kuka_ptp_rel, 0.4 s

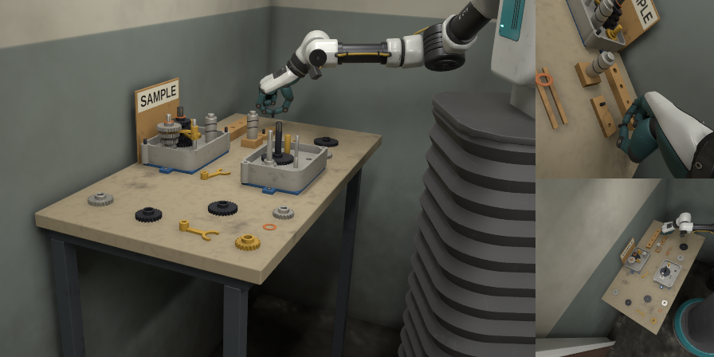R joints 0 57 87 49 -48 -12, 451 -587 851, 4 -26 -97, 99 13 0, 0, tips 17 35 106, 19 54 108, 7 44 67, -10 42 60, -21 40 54. Torso joints 359. Base. Camera 460 962 1261, 0 -93 -36, -100 -1 4

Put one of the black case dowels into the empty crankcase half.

PTP_REL {A1 -0.33, A2 0.07, A3 0.96, A4 -0.87, A5 -0.31, A6 1.06}
SET_base({forward 4.0, left 58.7, turn_left -3.35})
